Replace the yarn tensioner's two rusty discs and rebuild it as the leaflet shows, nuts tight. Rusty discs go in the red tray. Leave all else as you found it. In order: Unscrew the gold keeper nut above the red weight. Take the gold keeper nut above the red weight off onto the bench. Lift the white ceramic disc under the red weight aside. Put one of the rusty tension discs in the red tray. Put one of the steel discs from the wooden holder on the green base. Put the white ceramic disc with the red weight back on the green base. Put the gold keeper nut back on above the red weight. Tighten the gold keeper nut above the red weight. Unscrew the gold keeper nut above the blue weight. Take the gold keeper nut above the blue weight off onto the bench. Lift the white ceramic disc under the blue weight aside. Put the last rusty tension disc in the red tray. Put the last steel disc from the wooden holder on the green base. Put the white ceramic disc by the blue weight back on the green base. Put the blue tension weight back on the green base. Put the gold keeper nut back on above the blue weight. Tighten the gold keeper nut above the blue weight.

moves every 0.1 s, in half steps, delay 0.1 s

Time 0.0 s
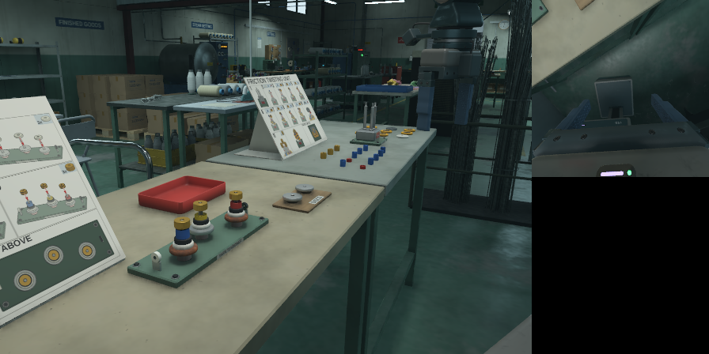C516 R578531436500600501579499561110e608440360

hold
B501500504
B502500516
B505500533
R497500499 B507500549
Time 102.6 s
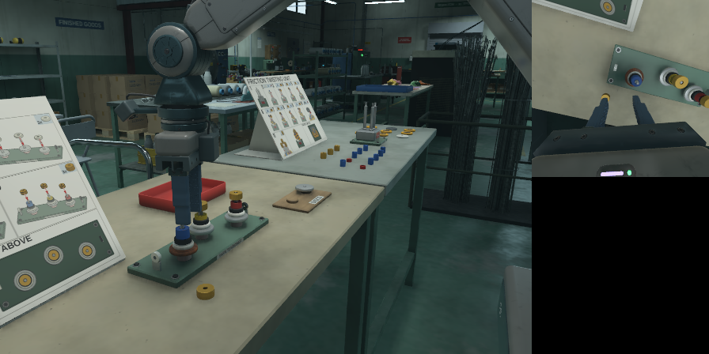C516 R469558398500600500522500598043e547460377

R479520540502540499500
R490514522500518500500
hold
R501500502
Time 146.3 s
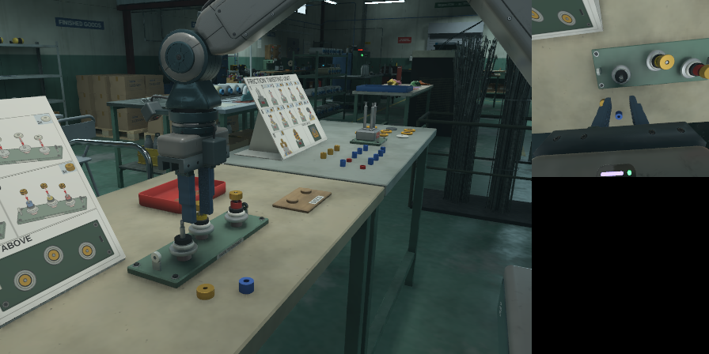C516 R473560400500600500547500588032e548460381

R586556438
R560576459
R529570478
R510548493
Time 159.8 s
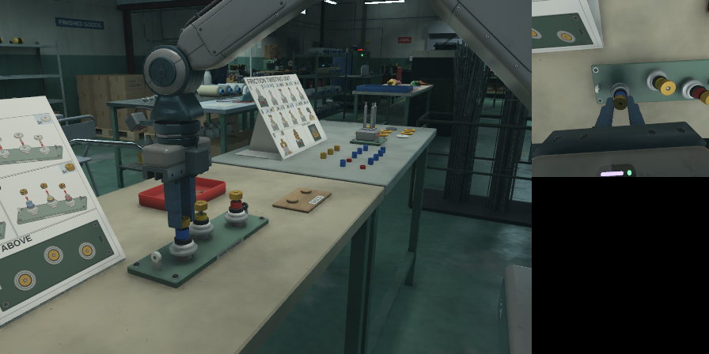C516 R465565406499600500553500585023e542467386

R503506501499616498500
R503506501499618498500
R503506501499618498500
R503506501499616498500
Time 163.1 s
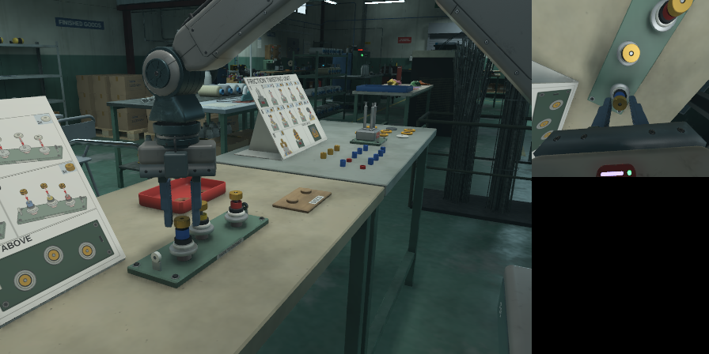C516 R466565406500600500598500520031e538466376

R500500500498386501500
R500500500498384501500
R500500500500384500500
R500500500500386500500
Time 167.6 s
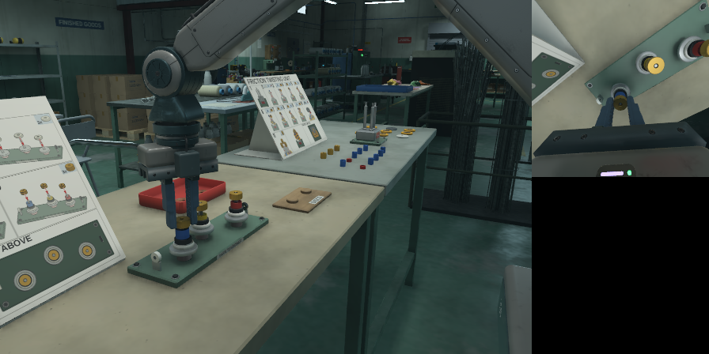C516 R465565406500600500589500546023e538466378

R503502501501616497500
R501502502502616499500
R501502502501614497500e489504476
R501502502501614497500
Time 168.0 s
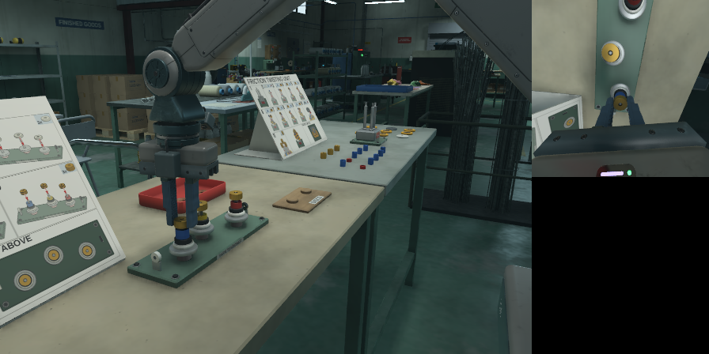C516 R466565406499600500593501463023e536466371

R501502502501616497500
R501502502501616497500
R501502502499616498500
R501502502499616498500
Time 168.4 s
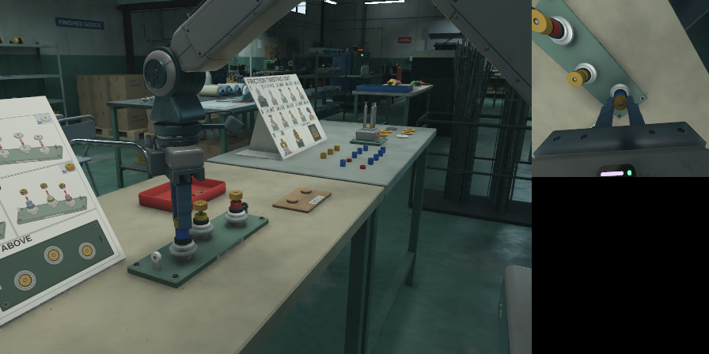C516 R466565406499600500533500406023e533467366

R501502502499610498500
R501502502499578498500
R501502502499544498510
R501502502499518498508
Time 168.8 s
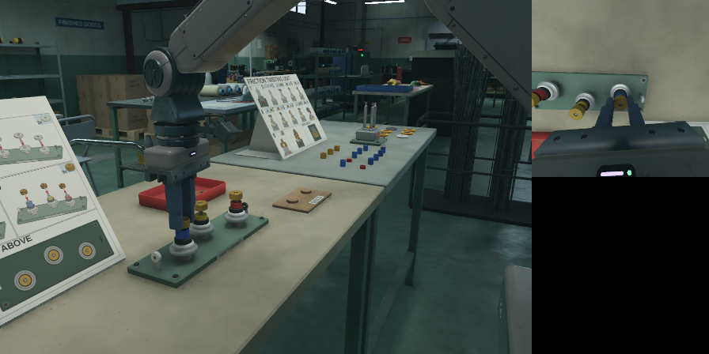C516 R466565406499600500461500408023e531469360

hold
R500500500500500500500
hold
hold
R500500500500452500500
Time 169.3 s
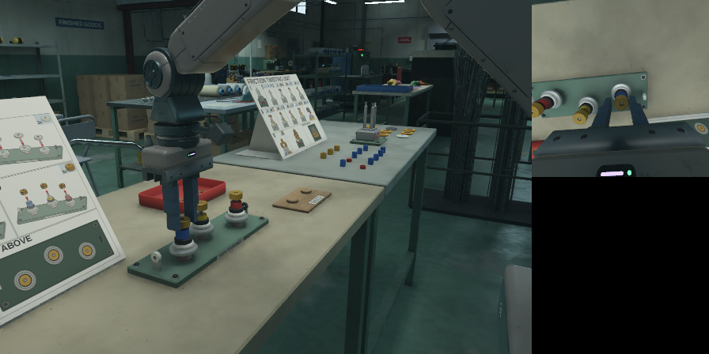C516 R466565406500600500453500412031e530470359

R500500500500404500500
R500498500498386501500
R500500500498386501500
R500500500501384502500
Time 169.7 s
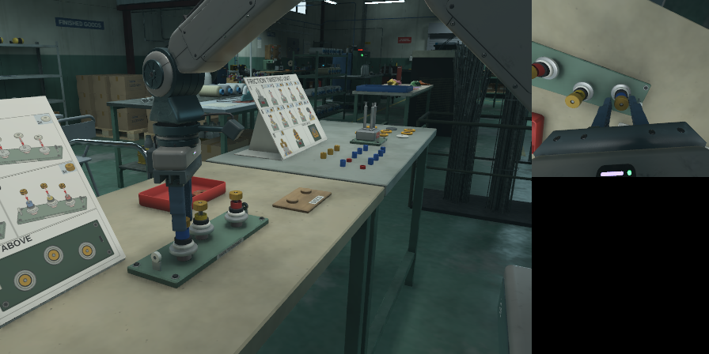C516 R466565406500600500506500400031e532468363

R500500500501384502500
R502498499498384501500
R500500500498386501500
R500500500500386500500
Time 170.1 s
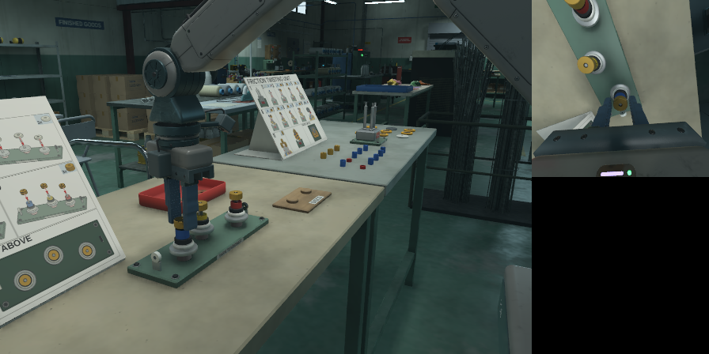C516 R466565406500600500579500439031e535467370

R500500500500384500500
R500500500498384501500
R500500500498384501500
R500500500500386500500
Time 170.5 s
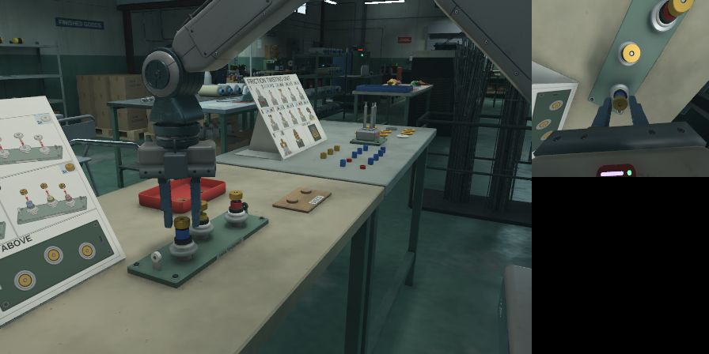C516 R466565406500600500598500520031e538466376

R500500500500386500500
R500500500498384501500
R500500500498384501500
R502500499500386500500
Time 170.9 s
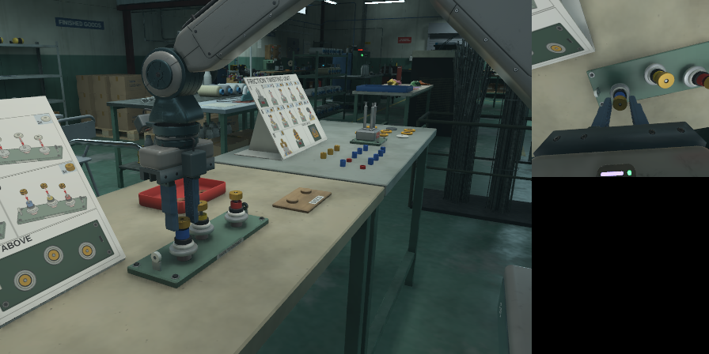C516 R466565406500600500559500581031e540467382

R502500499500386500500
R500500500498384501500
R500500500498384501500
R500498500499384503500
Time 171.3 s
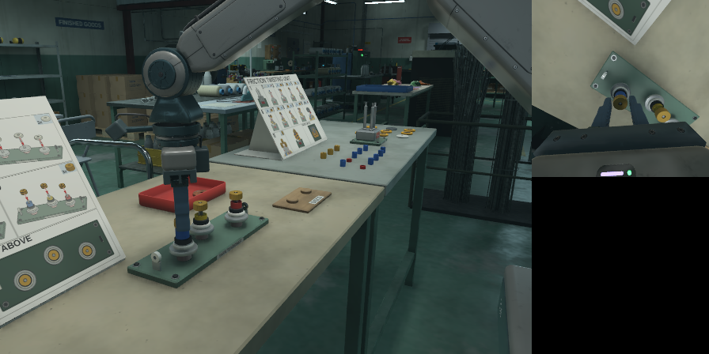C516 R466565406500600500467500595031e542468388

R499498498499384503500
R500500500500386500500
R500502500500386500500
R500500500500384500500
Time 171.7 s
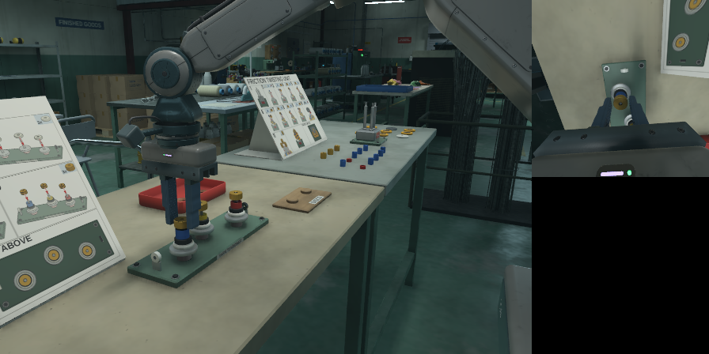C516 R466565406500600500407500537031e544470395

R500500500499384503500
R500500500499386503500
R502500499500386500500
R500500500500384500500
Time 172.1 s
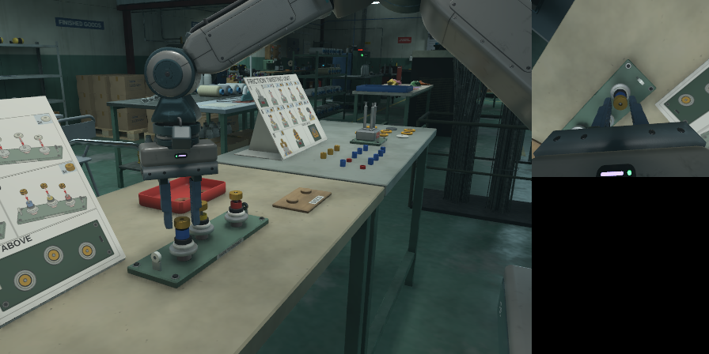C516 R466565406500600500411500455031e547472402

R500500500498390501500
R501500502498422501500
R500498500500456500469
R499500498500482500500
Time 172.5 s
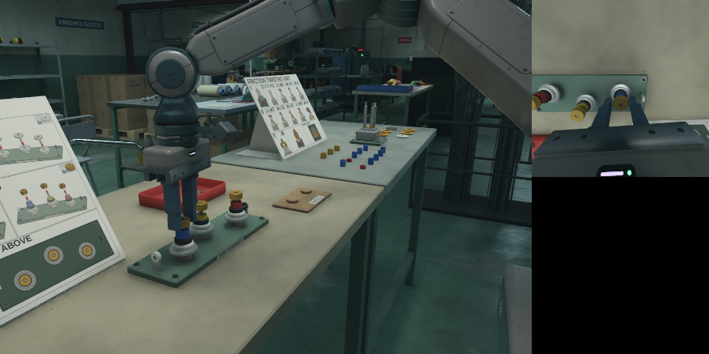C516 R466565406500600500465500406031e548476408

hold
hold
R500500500500500500500
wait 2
R500500500500548500500e499494494
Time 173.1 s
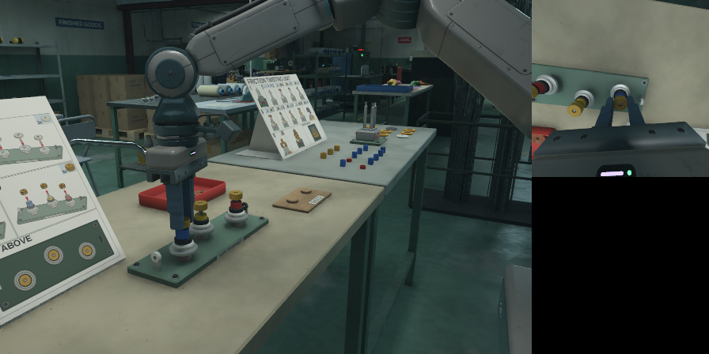C516 R466565406500600500473500404024e548477408

R500500500500594500500
R500500500502614499500
R501500502502616499500
R501500502502616499500
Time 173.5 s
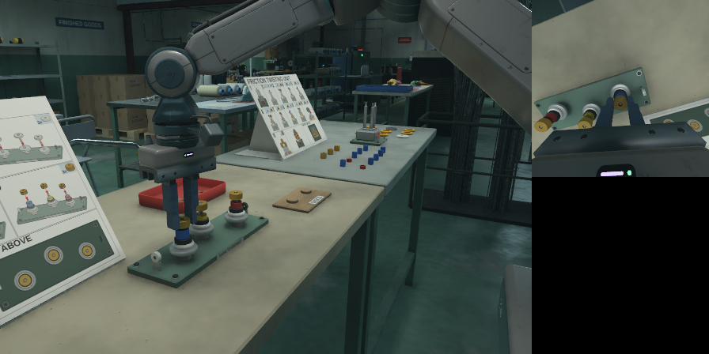C516 R466565406500600500427500432024e547474404

R501500502501614497500
R501500502501614497500
R501500502501616497500
R501500502501616497500
